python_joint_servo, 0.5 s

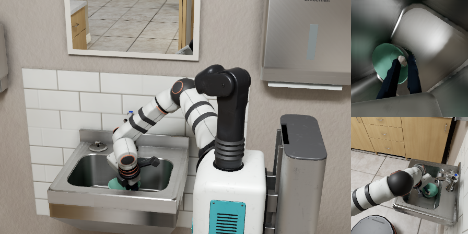R joints -43 123 91 -89 53 155, 360 -446 46, -3 -42 -91, -74 62 -26, 24. Torso joints 674. Camera 41 1059 967, 11 -91 -39, -99 -13 1
arm.servo_j([-0.753, 2.153, 1.593, -1.555, 0.931, 2.700])
arm.gripper.move(0.024)
torso.move(0.674)

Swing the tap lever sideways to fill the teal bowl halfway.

arm.servo_j([-0.653, 2.132, 1.654, -1.579, 1.015, 2.697])
